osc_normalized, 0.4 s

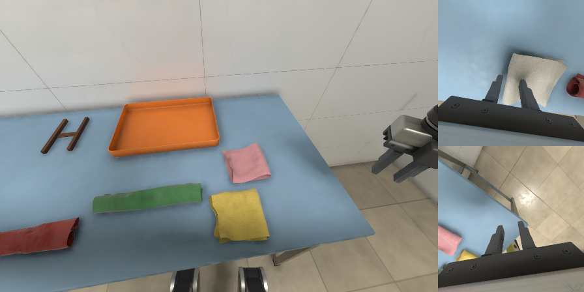R 318 -369 130, 0 0 -100, -52 -85 0, 30. L 158 760 32, 1 -8 -100, 15 -99 8, 35. Base. Head 0 49. Camera 118 0 443, 66 0 -75, 0 -100 0

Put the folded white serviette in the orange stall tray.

[0.000, 0.000, 0.000, 0.000, 0.000, 0.000, 0.45, -0.003, -0.003, -0.082, 0.000, 0.000, 0.000, 0.36, 0.000, 0.000, 0.000, 0.000, 0.000]
